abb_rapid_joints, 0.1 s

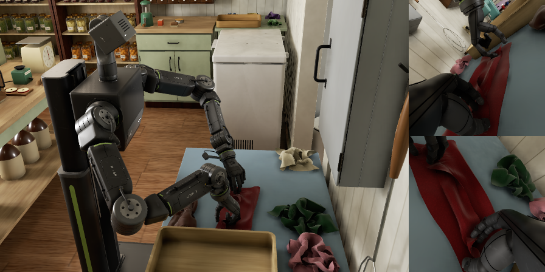R joints 38 48 -53 109 47 -79 35, 467 -199 783, -30 -8 -95, 92 24 -31, 31, tips 13 17 104, 20 62 105, 6 62 105, -8 33 55, -18 33 50. L joints 71 35 -106 101 33 -19 42, 491 -12 778, 14 -24 -96, -49 83 -28, 20, tips 13 -23 104, 20 -56 105, 5 -55 105, -8 -34 56, -18 -33 50. Torso joints 677. Base. Camera 561 -1253 1675, -13 87 -47, 99 13 -3
T_ROB_R: MoveAbsJ [38.1,48.2,-53.0,109.3,47.4,-78.9,34.6], vmax, fine, tool0;
T_ROB_R: g_MoveTo 31.5;
T_ROB_R: Set_thumb [12.7,17.5,104.2];
T_ROB_R: Set_index [20.1,61.5,105.3];
T_ROB_R: Set_middle [5.6,61.6,105.1];
T_ROB_R: Set_ring [-8.3,33.5,55.4];
T_ROB_R: Set_little [-17.9,32.6,50.1];
T_ROB_L: MoveAbsJ [71.0,34.6,-105.9,100.6,32.6,-18.5,42.1], vmax, fine, tool0;
T_ROB_L: g_MoveTo 20.2;
T_ROB_L: Set_thumb [12.7,-22.7,104.4];
T_ROB_L: Set_index [19.7,-55.8,105.2];
T_ROB_L: Set_middle [4.7,-55.1,105.5];
T_ROB_L: Set_ring [-8.0,-33.6,55.9];
T_ROB_L: Set_little [-18.2,-32.9,49.6];
Set_torso [677.1];
Set_base [0.0,0.0,0.0];

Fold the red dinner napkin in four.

T_ROB_R: MoveAbsJ [39.3,51.0,-55.3,110.6,49.6,-76.5,33.2], vmax, fine, tool0;
T_ROB_R: g_MoveTo 31.2;
T_ROB_R: Set_thumb [13.1,17.9,104.2];
T_ROB_R: Set_index [20.0,60.7,105.2];
T_ROB_R: Set_middle [5.6,60.8,105.1];
T_ROB_R: Set_ring [-8.3,33.4,55.4];
T_ROB_R: Set_little [-17.2,32.5,50.0];
T_ROB_L: MoveAbsJ [70.8,34.6,-105.8,100.4,32.5,-18.4,42.1], vmax, fine, tool0;
T_ROB_L: g_MoveTo 22.7;
T_ROB_L: Set_thumb [12.7,-20.7,105.4];
T_ROB_L: Set_index [19.7,-55.5,105.3];
T_ROB_L: Set_ring [-8.0,-33.6,56.0];
T_ROB_L: Set_little [-17.7,-32.9,50.0];
